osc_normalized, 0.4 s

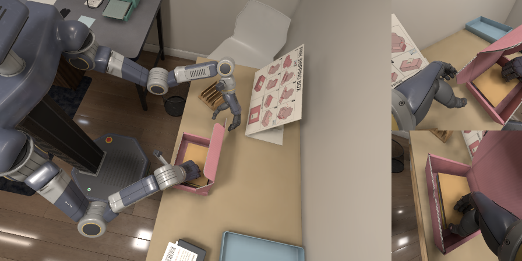R 538 -83 830, -8 -8 -99, 68 73 -11, 40, tips 15 18 125, 21 73 125, 4 75 125, -13 76 121, -28 77 109. L 654 145 936, -29 -42 -86, -92 36 14, 68, tips 15 -5 124, 21 -88 125, 4 -88 125, -12 -88 121, -27 -89 109. Base. Camera 563 -302 1753, -2 42 -91, 98 19 7

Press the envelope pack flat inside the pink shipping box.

[0.000, 0.000, 0.000, 0.000, 0.000, 0.000, 0.03, 0.000, 0.000, 0.000, 0.000, 0.008, -0.003, 0.000, 0.000, 0.000, 0.000, 0.000, 0.000, 0.000, 0.000, 0.000, -0.070, 0.005, -0.082, 0.000, 0.000, 0.000, -0.41, 0.000, 0.000, 0.000, 0.000, 0.000, 0.000, 0.000, 0.000, 0.000, 0.000, 0.000, 0.000, 0.000, 0.000, 0.000, 0.000, 0.000, 0.000]
